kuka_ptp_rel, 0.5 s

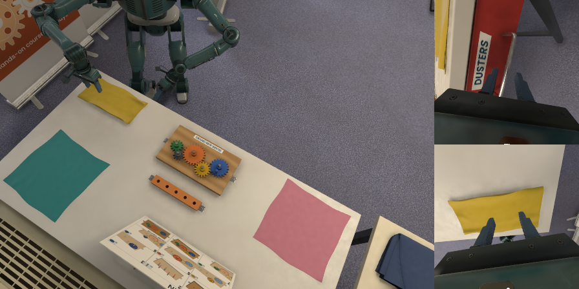R joints 100 35 -90 74 -84 97 68, 553 -216 914, 0 1 -100, -47 -88 -1, 51. L joints 64 43 -94 108 -142 30 -42, 484 34 718, 47 -61 -64, -56 35 -75, 37. Torso joints 260. Base. Camera 1345 231 1955, -42 8 -90, 6 100 6

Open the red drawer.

L: PTP_REL {A1 -1.56, A2 -4.88, A3 0.10, A4 -6.13, A5 -0.73, A6 -1.34, A7 -0.41}
